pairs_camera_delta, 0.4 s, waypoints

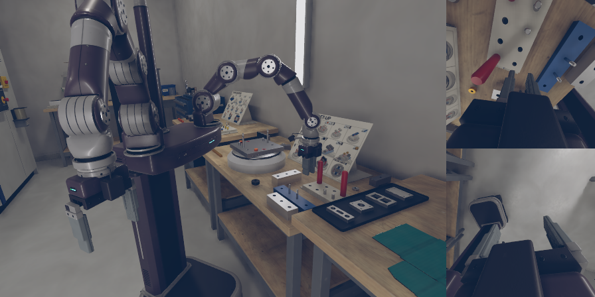R -219 157 487, 6 95 30, -50 29 -81, 94. L 368 97 1069, 5 95 32, -83 22 -51, 26. Base. Camera 537, -6 -95 -30

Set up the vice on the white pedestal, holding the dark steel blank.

R: position x=+0 y=+0 z=+0 | L: position x=+48 y=+46 z=-59 rotation rx=+0.3 ry=+10.6 rz=+3.0 | base forward=+0 left=+0 turn_left=+0.0
